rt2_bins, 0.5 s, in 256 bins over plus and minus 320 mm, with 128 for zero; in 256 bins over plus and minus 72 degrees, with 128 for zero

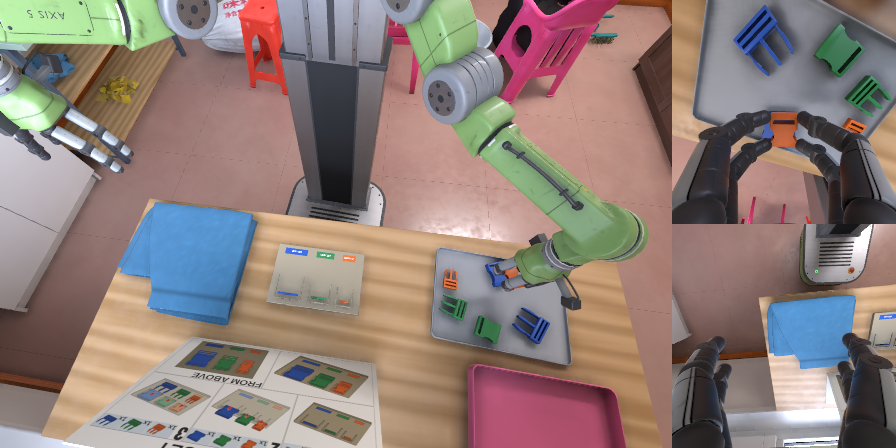R 358 -368 297, 0 0 -100, 0 100 0, 126, tips 18 -74 147, 18 74 147, -18 74 147, -18 -74 147. L 358 500 74, 0 1 -100, 36 -93 -1, 27, tips 18 21 146, 18 -22 146, -18 -22 146, -18 22 146. Base. Camera 603 161 733, -41 -10 -91, -21 98 -2

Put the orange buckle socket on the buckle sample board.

0 128 128 128 128 128 128 0 128 128 128 128 128 128 128 128 128 128 128 128 141 74 131 128 128 117 230 128 128 128 128 128 128 128 128 128 128 128 128 128 128 128
